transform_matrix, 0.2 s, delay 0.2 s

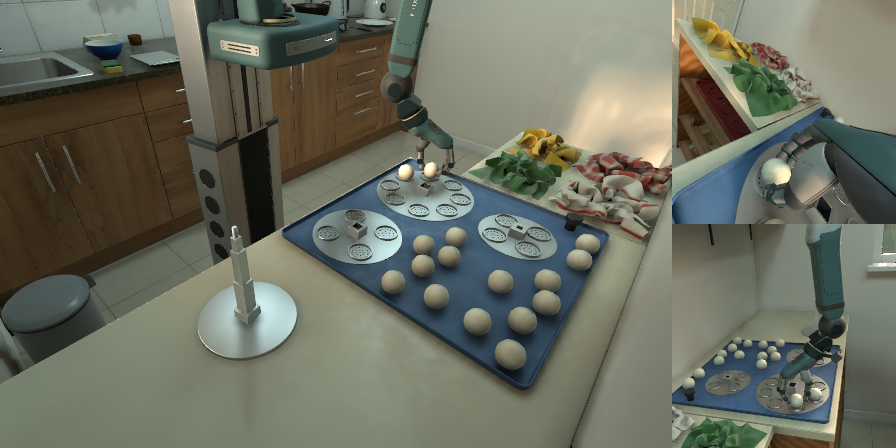R 467 137 37, -2 11 -99, 99 13 0, 32, tips 15 21 124, 21 69 125, 4 67 125. Base. Camera 701 -770 494, -40 70 -59, 85 52 3
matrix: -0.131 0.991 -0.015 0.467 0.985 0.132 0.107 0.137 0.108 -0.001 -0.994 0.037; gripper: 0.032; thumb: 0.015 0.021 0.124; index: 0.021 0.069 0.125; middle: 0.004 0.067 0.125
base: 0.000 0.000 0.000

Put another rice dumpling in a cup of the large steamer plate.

matrix: -0.131 0.991 -0.015 0.468 0.985 0.132 0.107 0.136 0.108 -0.001 -0.994 0.032; gripper: 0.037; thumb: 0.015 0.018 0.124; index: 0.021 0.073 0.125; middle: 0.004 0.071 0.125
